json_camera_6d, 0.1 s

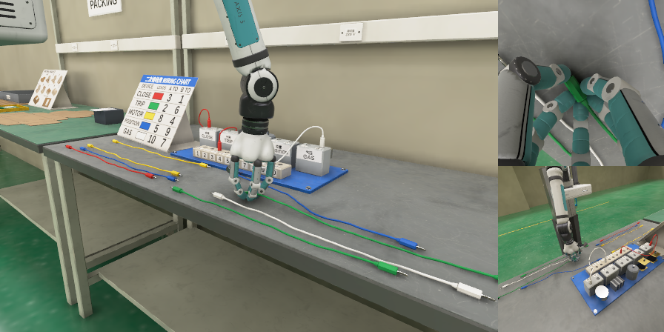R 0 63 775, -9 94 33, 77 27 -57, 24, tips 0 -31 147, 12 -4 148, 8 11 148, -8 11 148, -13 -4 147. Camera 302, 2 -96 -29
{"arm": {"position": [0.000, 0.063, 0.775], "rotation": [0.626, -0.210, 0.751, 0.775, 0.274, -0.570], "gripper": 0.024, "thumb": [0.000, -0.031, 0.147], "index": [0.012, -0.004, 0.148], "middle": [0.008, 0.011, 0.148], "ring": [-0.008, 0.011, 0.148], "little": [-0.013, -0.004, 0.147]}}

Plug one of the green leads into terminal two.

{"arm": {"position": [-0.001, 0.055, 0.774], "rotation": [0.626, -0.210, 0.751, 0.775, 0.275, -0.569], "gripper": 0.007, "thumb": [0.000, -0.011, 0.137], "index": [-0.012, 0.004, 0.128], "middle": [-0.007, -0.011, 0.128], "ring": [0.008, -0.011, 0.128], "little": [0.016, 0.005, 0.127]}}
